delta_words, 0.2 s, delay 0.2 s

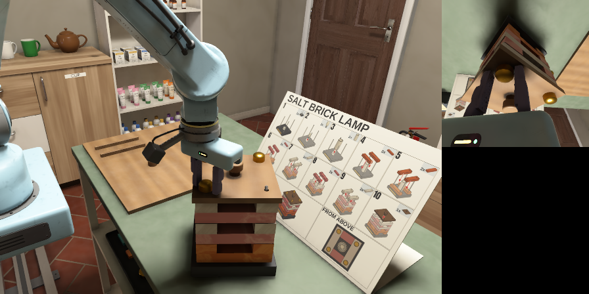R -32 337 521, -1 100 -1, -81 0 59, 34. Base. Camera 544, 1 46 89, 100 -2 0

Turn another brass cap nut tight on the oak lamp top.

R left 3 near 12 tipaway 1 ccw 50 B500500500
